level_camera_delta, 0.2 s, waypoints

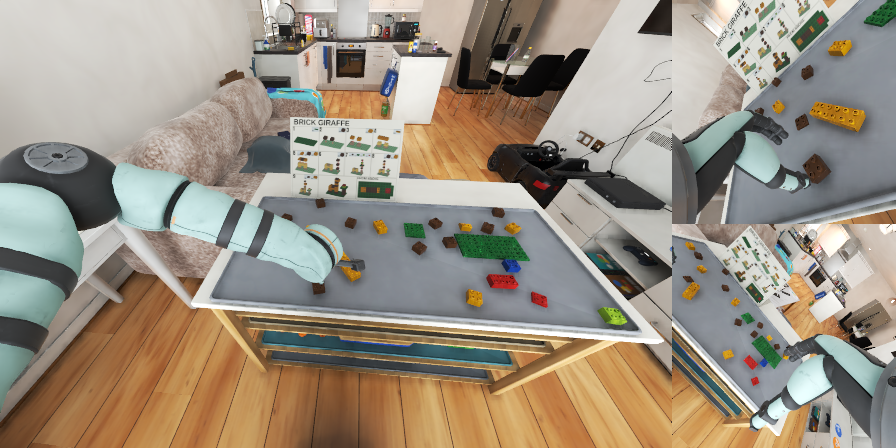R 437 169 121, 0 100 0, 0 0 100, 81, tips 13 -10 103, 18 89 104, 3 90 105. L -42 456 329, 0 100 0, 19 0 -98, 55, tips 13 -6 105, 18 -73 106, 4 -73 105. Base. Head 0 31. Camera 552, 0 68 73, 100 0 0

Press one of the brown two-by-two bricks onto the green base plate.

R500500500 L500514499500500500499t500500500i500500500m500500500
